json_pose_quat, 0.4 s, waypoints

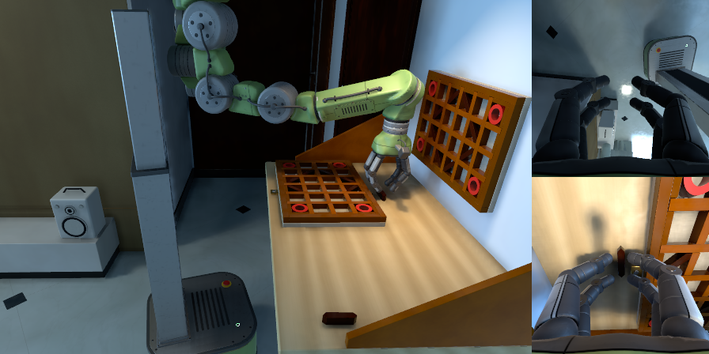R 489 -458 38, -2 1 -100, -97 26 2, 20, tips 18 -18 147, 18 18 147, -18 18 147, -18 -17 146. L 205 480 57, 1 0 -100, -18 -98 0, 30, tips 18 23 147, 18 -23 147, -18 -23 147, -18 23 147. Base. Camera -60 -1153 445, 27 86 -43, 96 -29 1
{"right": {"position": [0.489, -0.458, 0.038], "rotation": [0.003, 0.610, -0.792, -0.009], "gripper": 0.020, "thumb": [0.018, -0.018, 0.147], "index": [0.018, 0.018, 0.147], "middle": [-0.018, 0.018, 0.147], "ring": [-0.018, -0.017, 0.146]}, "left": {"position": [0.205, 0.480, 0.057], "rotation": [0.001, -0.996, 0.092, -0.003], "gripper": 0.030, "thumb": [0.018, 0.023, 0.147], "index": [0.018, -0.023, 0.147], "middle": [-0.018, -0.023, 0.147], "ring": [-0.018, 0.023, 0.147]}, "base": [0.000, 0.000, 0.000]}

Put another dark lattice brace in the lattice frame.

{"right": {"position": [0.489, -0.458, 0.020], "rotation": [0.001, 0.610, -0.792, -0.001], "ring": [-0.018, -0.018, 0.147]}, "left": {"position": [0.204, 0.480, 0.057]}}
